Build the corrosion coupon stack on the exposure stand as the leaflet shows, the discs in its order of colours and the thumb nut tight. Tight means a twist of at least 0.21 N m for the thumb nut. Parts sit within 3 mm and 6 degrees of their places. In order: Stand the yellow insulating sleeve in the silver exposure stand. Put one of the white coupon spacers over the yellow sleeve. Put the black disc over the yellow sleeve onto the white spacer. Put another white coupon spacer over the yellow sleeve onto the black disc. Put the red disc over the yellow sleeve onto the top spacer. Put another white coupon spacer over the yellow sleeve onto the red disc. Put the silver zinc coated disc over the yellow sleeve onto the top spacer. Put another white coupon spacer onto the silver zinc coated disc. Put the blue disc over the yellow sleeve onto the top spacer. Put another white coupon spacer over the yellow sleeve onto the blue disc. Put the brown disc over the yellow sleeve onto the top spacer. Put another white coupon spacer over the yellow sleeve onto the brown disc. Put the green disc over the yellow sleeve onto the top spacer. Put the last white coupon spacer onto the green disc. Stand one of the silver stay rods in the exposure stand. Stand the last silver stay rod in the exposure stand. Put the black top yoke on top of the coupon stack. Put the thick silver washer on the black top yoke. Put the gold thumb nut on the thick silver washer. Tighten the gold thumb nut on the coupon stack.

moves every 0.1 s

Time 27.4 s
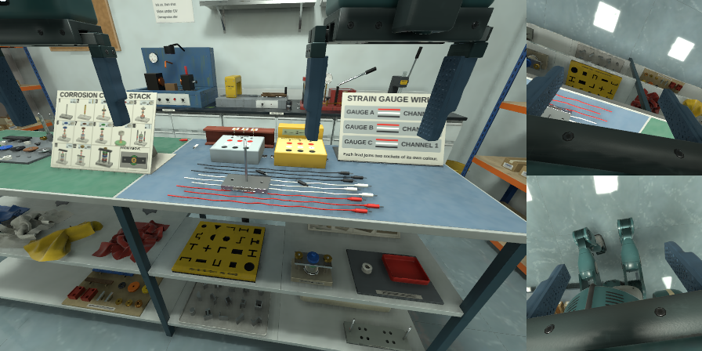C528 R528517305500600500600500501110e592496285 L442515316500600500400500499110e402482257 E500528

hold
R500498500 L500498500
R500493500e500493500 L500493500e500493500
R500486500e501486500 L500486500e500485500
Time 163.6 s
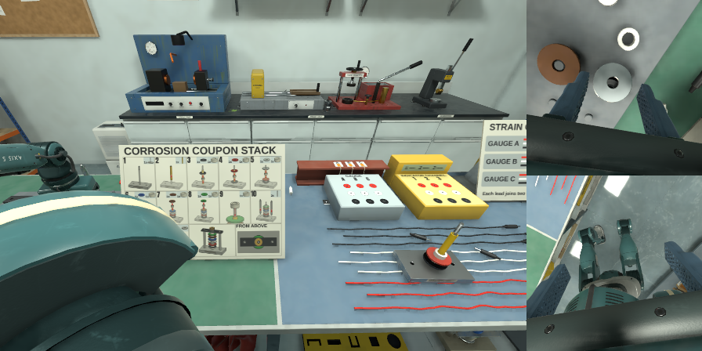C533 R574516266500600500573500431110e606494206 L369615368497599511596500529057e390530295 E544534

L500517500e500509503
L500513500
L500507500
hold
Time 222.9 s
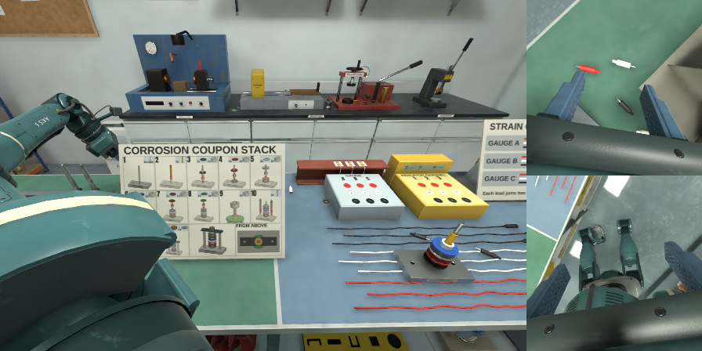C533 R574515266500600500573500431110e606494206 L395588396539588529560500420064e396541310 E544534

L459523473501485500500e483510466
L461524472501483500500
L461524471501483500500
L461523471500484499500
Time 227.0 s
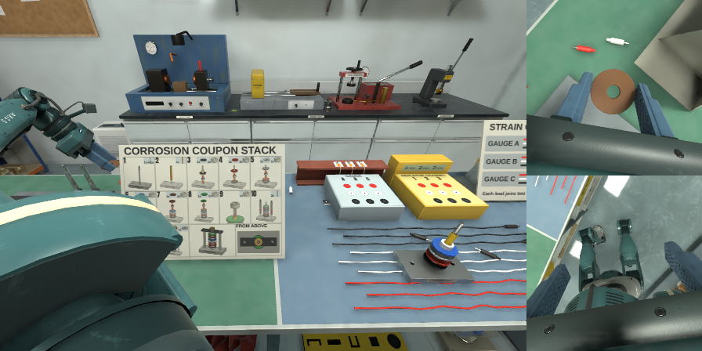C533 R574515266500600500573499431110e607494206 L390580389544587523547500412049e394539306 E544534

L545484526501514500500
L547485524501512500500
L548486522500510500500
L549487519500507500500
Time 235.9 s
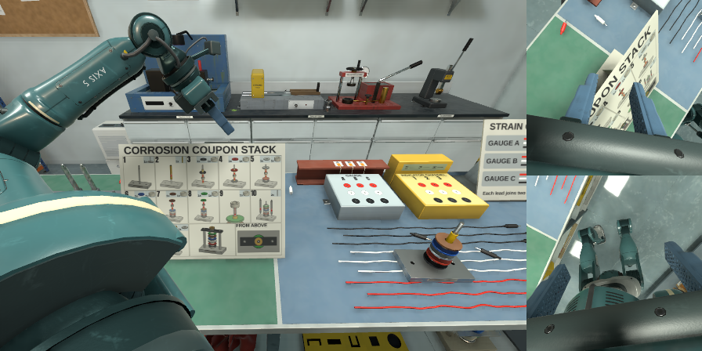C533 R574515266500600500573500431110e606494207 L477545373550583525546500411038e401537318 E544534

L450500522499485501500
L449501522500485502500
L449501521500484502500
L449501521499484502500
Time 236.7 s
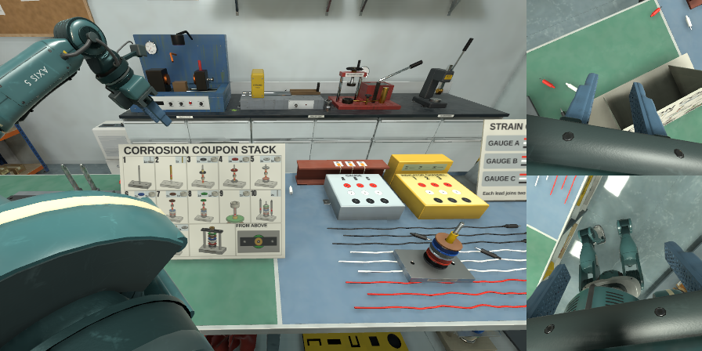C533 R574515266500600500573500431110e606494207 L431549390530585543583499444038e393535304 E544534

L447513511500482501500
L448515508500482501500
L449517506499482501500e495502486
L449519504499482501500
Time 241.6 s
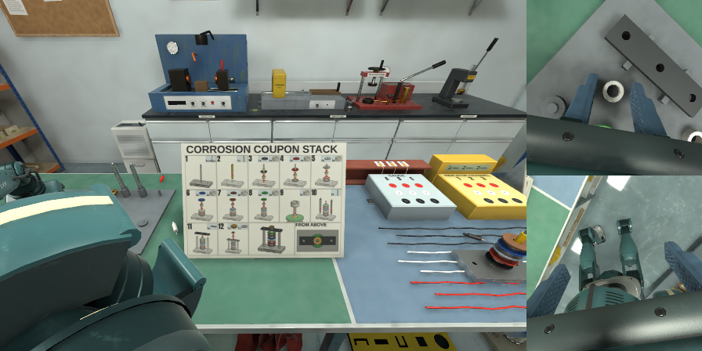C533 R574515266500600500573500431110e606494207 L332619380474586543586500551038e392554299 E544534

hold
hold
L500499500500501500476
hold
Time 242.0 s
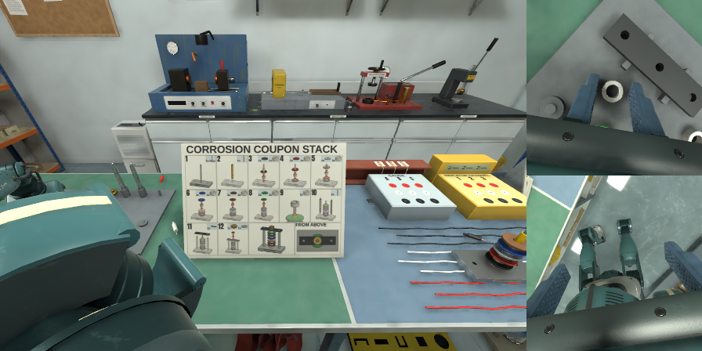C533 R574515266500600500573500431110e606494207 L332619380474586543586500551031e392554299 E544534

hold
hold
hold
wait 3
L500492499
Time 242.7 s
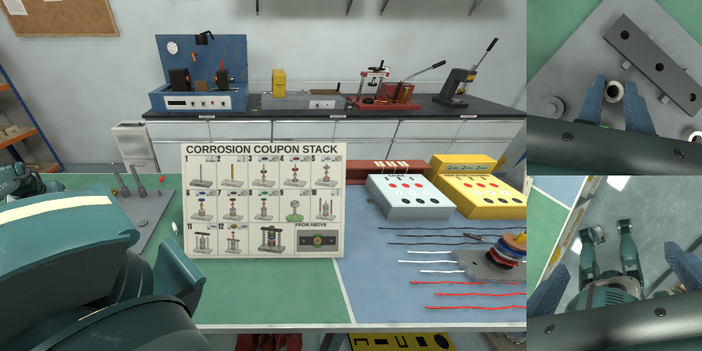C533 R574515266500600500573500431110e606494207 L332619380475586543586500551023e392554299 E544534

L500482500
L501469500
L505460501500501500500
L516460504500506500500e493483488
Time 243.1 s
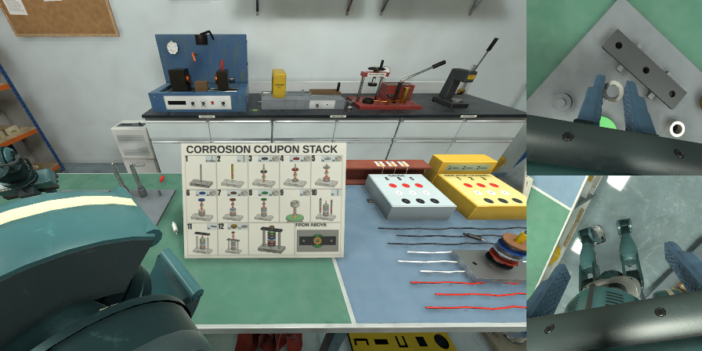C533 R574515266500600500573499431110e606494207 L333606380475587543586500550023e390547296 E544534

L528464508499511500500
L537467511499514499500
L543470512499516499500
L545471512500517499500
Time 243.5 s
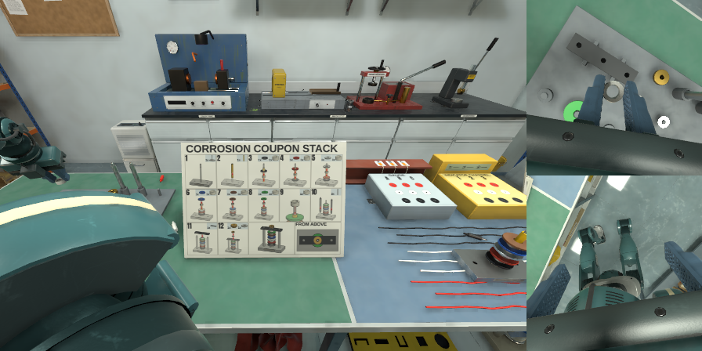C533 R574514266500600500573500431110e606493207 L348590385484587546595501532023e388540291 E544534

L546471512500517499500e499493498
L547473512499517499500e501495500
L548476513499517500500e502495504
L549478512499517500500e502496508
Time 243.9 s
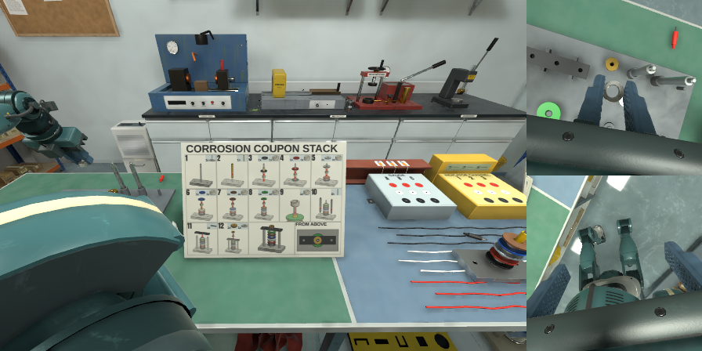C533 R574514266500600500573499431110e606493207 L369578390496587548600501506023e388536291 E544534

L550480512500516499500e502499510
L551484512500516499500
L552487512500516499500
L553489512500516500500
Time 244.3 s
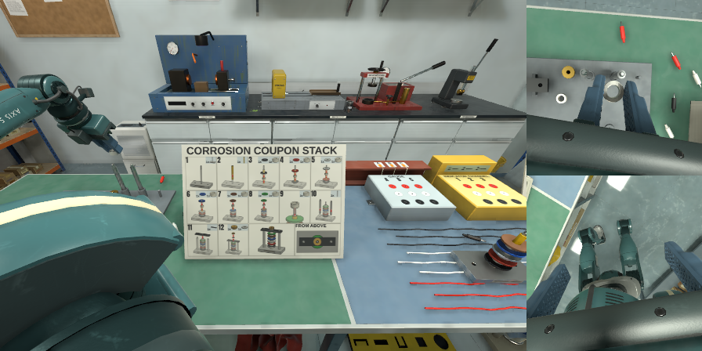C533 R574516266500600500573499431110e607494207 L392572395509588548598500481023e390537296 E544534

L553492512500515500500
L553494512500515499500
L553495511500515499500e509506521
L554496510500515500500
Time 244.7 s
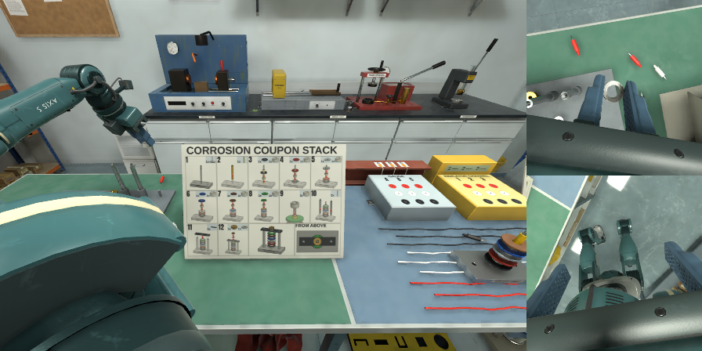C533 R574515266500600500573500431110e607494207 L415568401520587544591500459023e393537304 E544534

L554496510500514500500
L554496509500513499500
L554497508500513499500
L554497507500512500500
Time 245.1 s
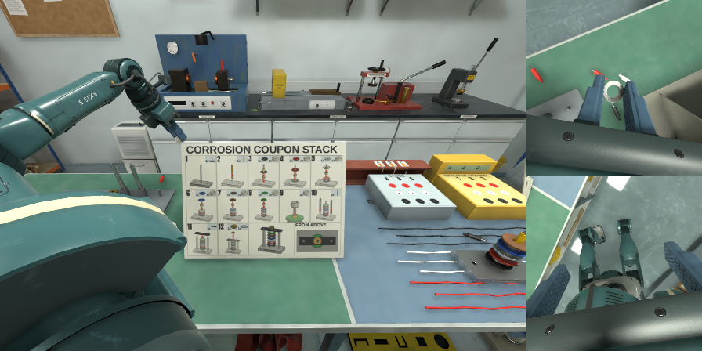C533 R574515266500600500573500431110e606494207 L440566405529587539581500441023e399538315 E544534

L554497505500510500500
L554497503500509500500
L553497503500509500500
L553498501500508500500
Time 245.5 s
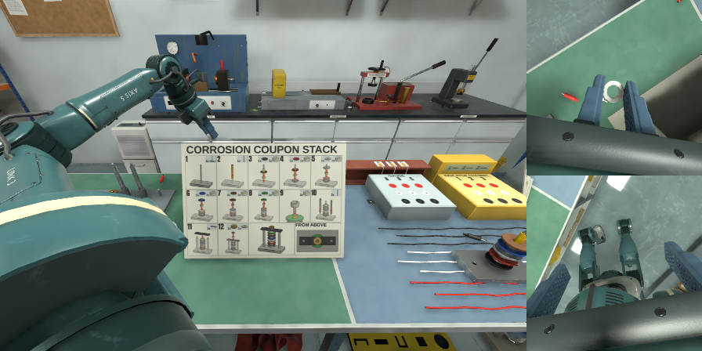C533 R574515266500600500573499431110e606494207 L464564407534588534571500429023e408539327 E544534

L553498500499506500500
L554498498499505501500
L553497497500504501500
L553498496500503501500
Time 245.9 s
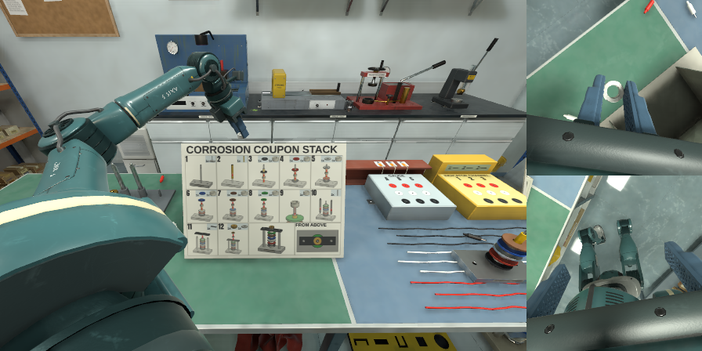C533 R574515266500600500573499431110e606494207 L488563406535588530565500424023e421541337 E544534

L553499495499502501500e535500520
L553499494499502501500e536498518
Re499500500 L553499494499502501500e539497516
L553499493499502502500
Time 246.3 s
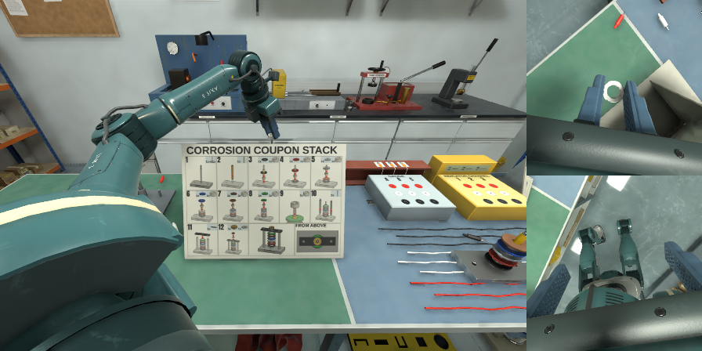C533 R574515266500600500573499431110e606494206 L511563404535590527562500422023e438541345 E544534

L553498493
L553498494499501501500
L552499493499501501500
L552500492499502501500
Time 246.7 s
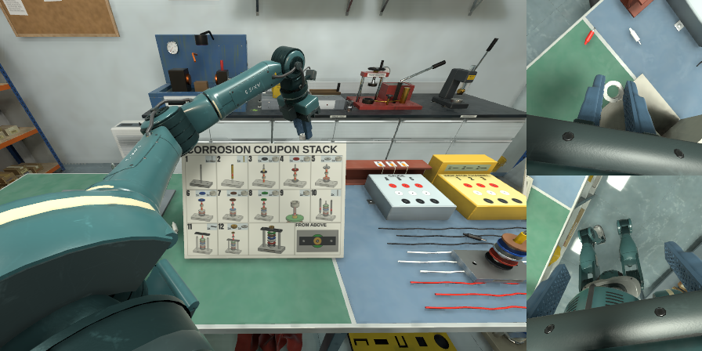C533 R574515266500600500573499431110e606493206 L535562401533591525561500420023e458539349 E544534

L553499492500502501500
L552500488500502501500
L551500484500503500500
L550501480501504499500
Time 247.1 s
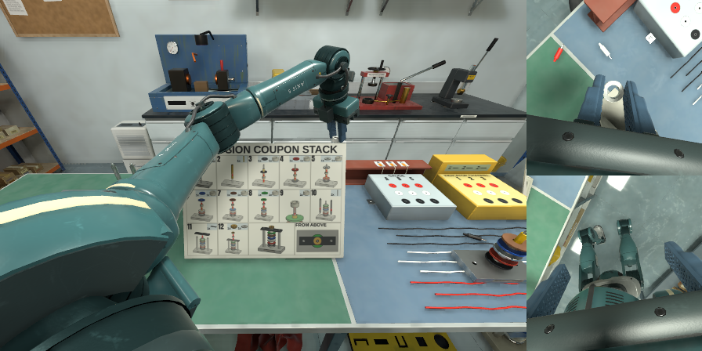C533 R574515266500600500573499431110e606493206 L558562396533592522557500418023e479537348 E544534

L548502476501505499500
L544503472501506498500
L540503471502507497500
L531504475502506498500
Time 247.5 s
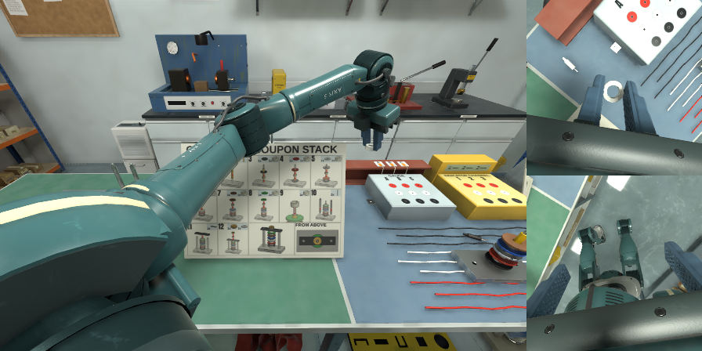C533 R574515266500600500573499431110e606493206 L578563384537590521550500413023e492537344 E544534

L522503480501504498500
L516502484500503498500
L514502484500503498500
L521503478501504498500
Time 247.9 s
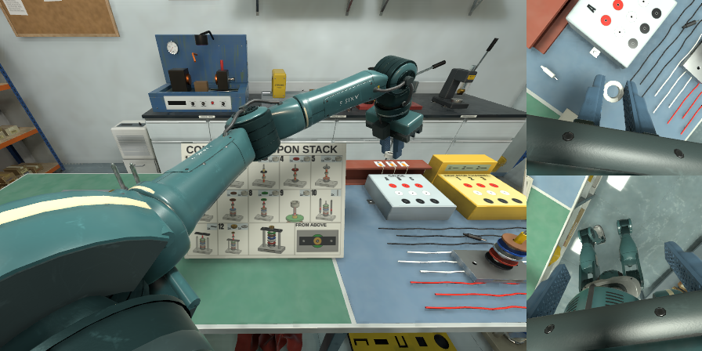C533 R574515266500600500573500431110e606493206 L587565376540589520545500411023e496538342 E544534

L529505470501506498500
L534507464501506498500
L536508462501505497500
L536509461501504498500
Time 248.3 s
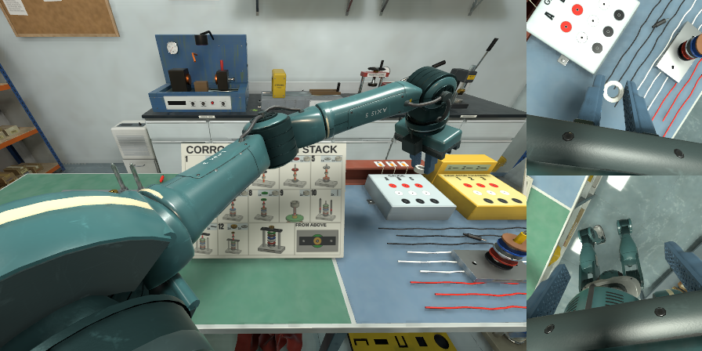C533 R574515266500600500573500431110e606493206 L601567361545588518538500407023e505539337 E544534

L536510461500503498500
L536510461500502499500
L536511462501502499500
L534511464
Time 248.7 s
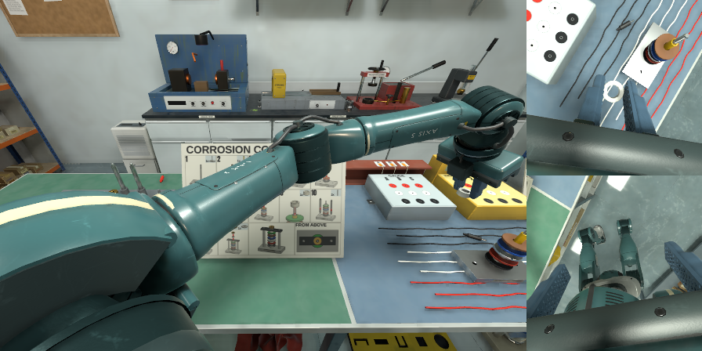C533 R574515266500600500573499431110e606493206 L617572344547587517534500406023e518540327 E544534

L531511467
L524507474
L515504483
L507502492
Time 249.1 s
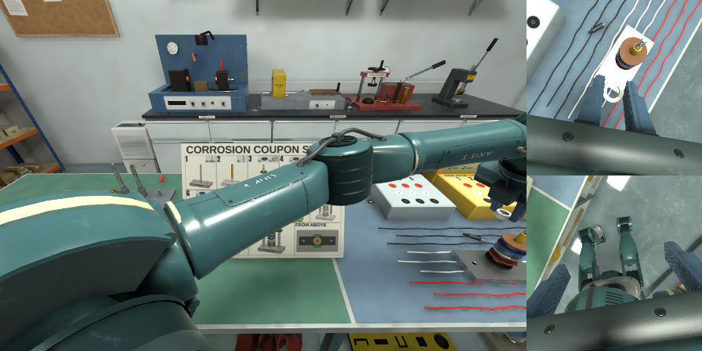C533 R574515266500600500573500431110e606493207 L628576333547587517534500406023e528539315 E544534

L502501498
hold
hold
B503497500
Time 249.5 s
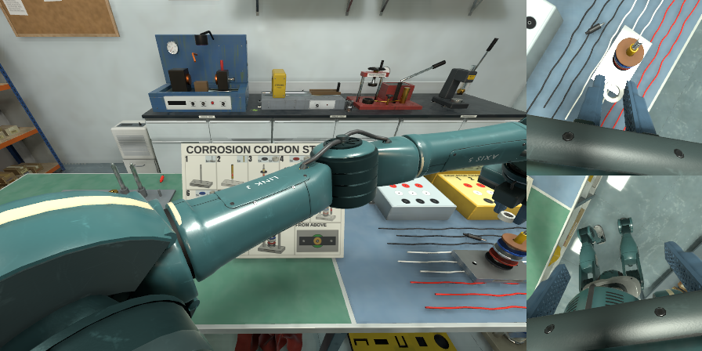C533 R574515266500600500573499431110e606493206 L629576332547586517534500406023e529539314 E544534

B509491499
B516483498
B522477498
B524475498
